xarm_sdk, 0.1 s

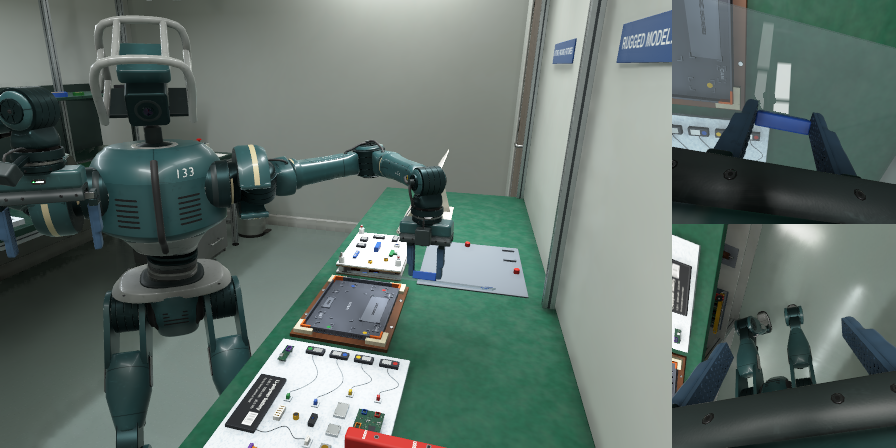R 392 -141 344, 0 0 -100, 0 -100 0, 110. L 319 558 174, 2 3 -100, 64 77 4, 51. Base. Camera 1188 72 616, -90 28 -32, 30 95 0
right.set_servo_cartesian([392.0, -140.6, 344.1, -180.0, 0.0, 0.0])
right.set_gripper_position(850)
left.set_servo_cartesian([319.2, 557.6, 173.6, 177.8, -0.1, 140.5])
left.set_gripper_position(397)
base.move(0.0, 0.0, 0.0)

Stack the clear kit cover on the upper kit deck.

right.set_servo_cartesian([392.1, -140.6, 344.2, -180.0, 0.0, 0.0])
left.set_servo_cartesian([269.4, 566.8, 173.6, 181.7, -0.2, 154.0])
left.set_gripper_position(321)
